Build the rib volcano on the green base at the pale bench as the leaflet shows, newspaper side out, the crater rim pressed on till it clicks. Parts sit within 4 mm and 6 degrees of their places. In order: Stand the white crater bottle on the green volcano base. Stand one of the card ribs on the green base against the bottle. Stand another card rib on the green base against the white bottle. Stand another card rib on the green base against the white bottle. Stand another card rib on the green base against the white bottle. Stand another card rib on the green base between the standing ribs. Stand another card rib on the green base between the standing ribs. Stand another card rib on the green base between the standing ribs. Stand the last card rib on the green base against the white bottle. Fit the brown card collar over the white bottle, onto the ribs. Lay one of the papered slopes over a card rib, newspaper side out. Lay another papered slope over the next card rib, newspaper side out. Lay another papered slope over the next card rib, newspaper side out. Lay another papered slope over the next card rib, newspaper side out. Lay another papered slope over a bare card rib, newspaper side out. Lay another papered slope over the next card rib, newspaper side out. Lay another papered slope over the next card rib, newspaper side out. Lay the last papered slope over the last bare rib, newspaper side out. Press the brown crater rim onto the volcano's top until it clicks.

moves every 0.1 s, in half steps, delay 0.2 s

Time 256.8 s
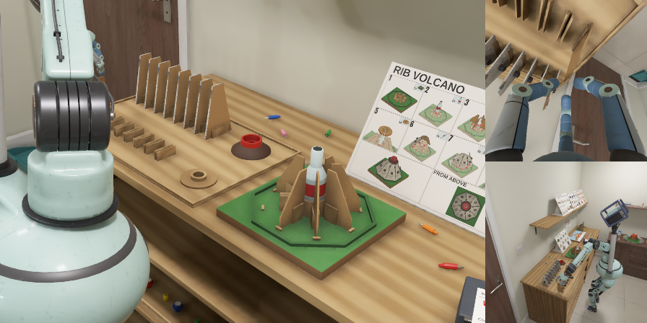C529 R397652654532588534430499571026t500479647i519511647m482511647e406560559

R500530500500500500500t500505500i495498500m504497500
R500522500t500505500i495498500m504497500
R500514500t500505500i495498500m505498500
R500508500t500505500i495497500m505498500
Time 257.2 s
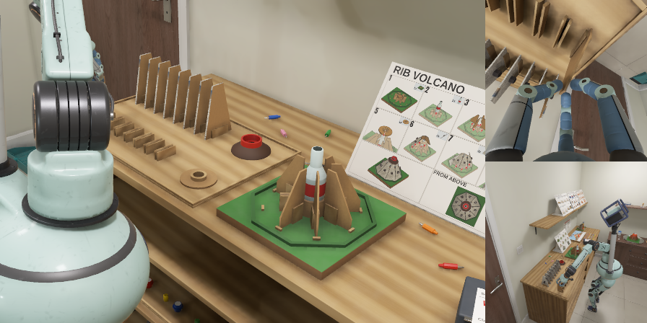C529 R397659654533588533430500571012t500487647i513507647m487507647e405564561

Rt500501500i495497500m505497500
Ri495496499m500499499
R500498500i494496499
R500486500t500517491i483489488m518489488
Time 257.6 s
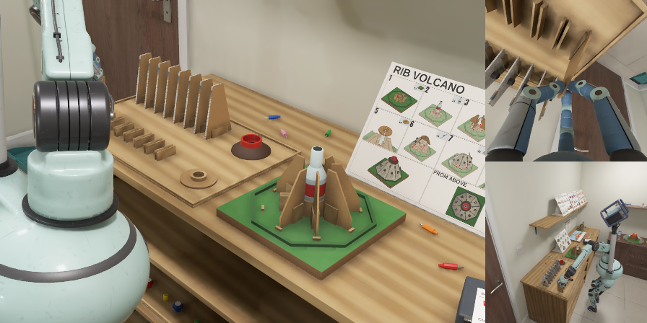C529 R397660654533588533430500571005t500488648i508506648m491506647e405564561

R502470498t500530480i469481469m533480471
R509456491500502500500t500538469i462476452m540476455
R519448481500504500500t500537470i463477454m538477456
R543458459498508502500t500536471m538477457
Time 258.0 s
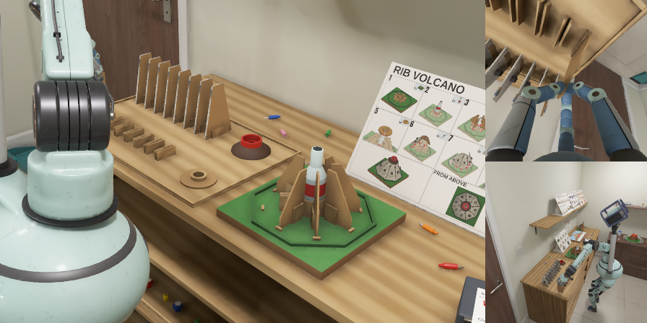C529 R398654653533588533430499572000t500491646i504504646m494504645e406560560

R566470439498512502500
R582478424498514502500
R590480414498516502500
R593484410498516502500
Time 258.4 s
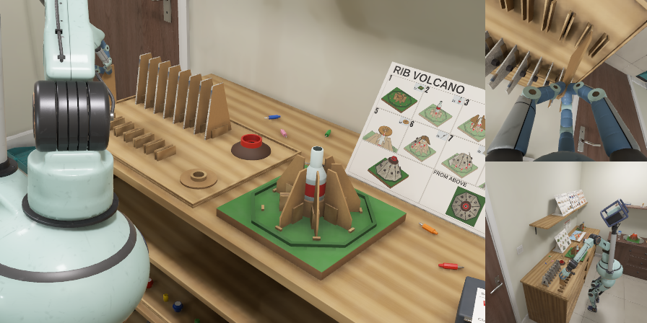C529 R411647640535589530436499577000t500491646i504504646m495504645e414546551

R592486412498516502500
R594488412496518500500
R592490412496518500500
R592490412498516500500
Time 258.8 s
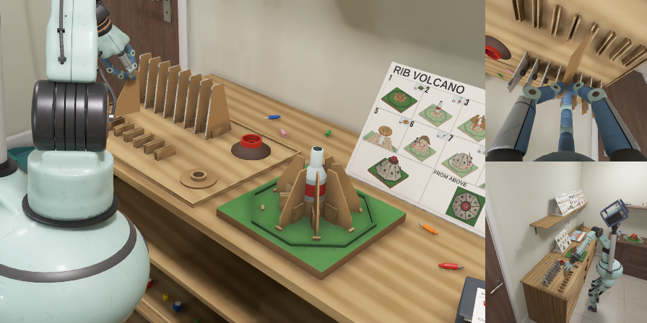C529 R431644620537590525446499584000t500491646i504504646m495504645e425532539

R595490410498518500500
R595492410498518500500
R594492412498518500500
R594492412498516500500
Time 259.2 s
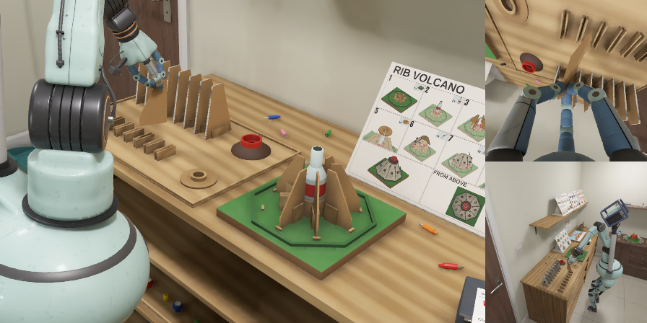C529 R452642600539590520457499590000t500491646i504504646m495504645e434524526

R595492410496516500500
R593492410496518498500
R593492410498518498500
R595492410498518498500
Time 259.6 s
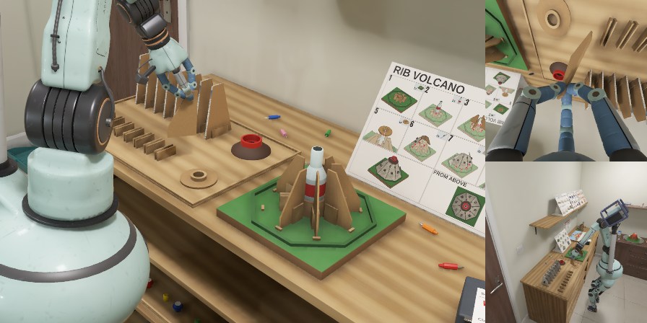C529 R470640583540590515467499594000t500491646i504504646m495504645e439520516

R594492412498518498500
R594492412498516498500
R595492410498516498500
R595494410498518496500
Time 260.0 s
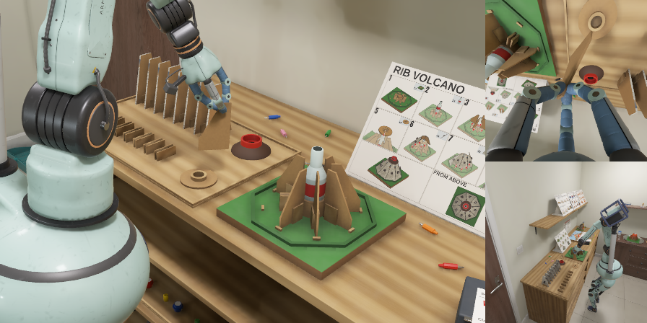C529 R492638560542590509480500598000t500491646i504504646m495504645e443516503

R597496411500518496500
R592498414500516496500
R584500422498514496500
R571506435498512496500
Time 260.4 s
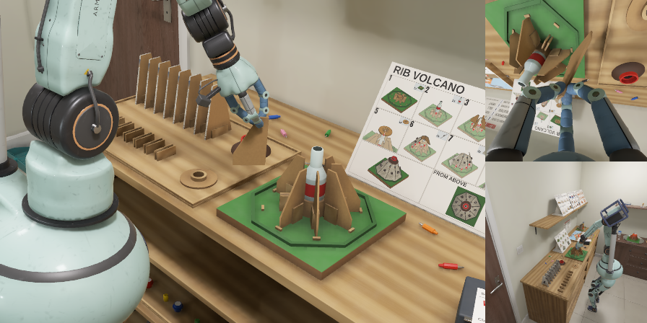C529 R512637541544589504492499600000t500491646i504504646m495504645e445515498

R558512448498512496500
R536520468
R517528487
R504518498
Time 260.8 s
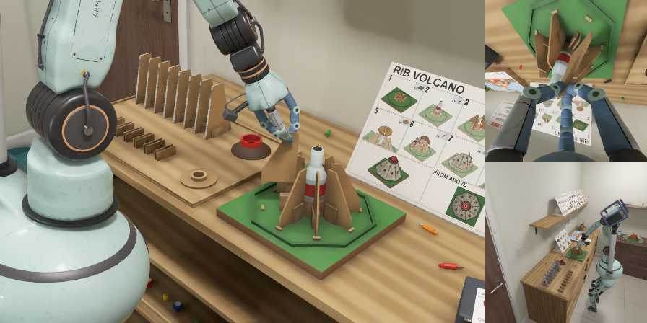C529 R524640529546589500500500600000t500491646i504504646m495504645e451516498

R500506500
R500500500
hold
hold
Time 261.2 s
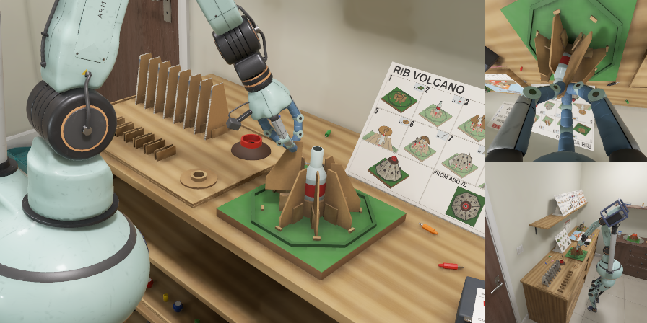C529 R525643529547589500500500600000t500491646i504504646m495504645e453517500

hold
R498506500500498500500
R496512500500496500500
R498518500
R500520500
